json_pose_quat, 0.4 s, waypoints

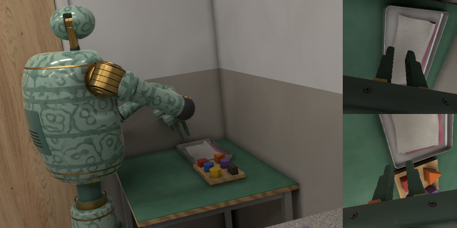R 482 -8 143, 29 -9 -95, 90 -32 31, 20. L 547 166 141, 36 -12 -92, 83 -41 38, 20. Base. Camera -538 -1502 656, 53 82 -22, 82 -56 -12
{"right": {"position": [0.482, -0.008, 0.143], "rotation": [0.124, 0.806, 0.571, 0.095], "gripper": 0.020}, "left": {"position": [0.547, 0.166, 0.141], "rotation": [0.150, 0.829, 0.524, 0.125], "gripper": 0.020}, "base": [0.000, 0.000, 0.000]}

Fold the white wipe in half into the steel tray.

{"right": {"position": [0.472, -0.005, 0.150], "rotation": [0.107, 0.809, 0.573, 0.079]}, "left": {"position": [0.538, 0.170, 0.148], "rotation": [0.135, 0.832, 0.526, 0.111]}}
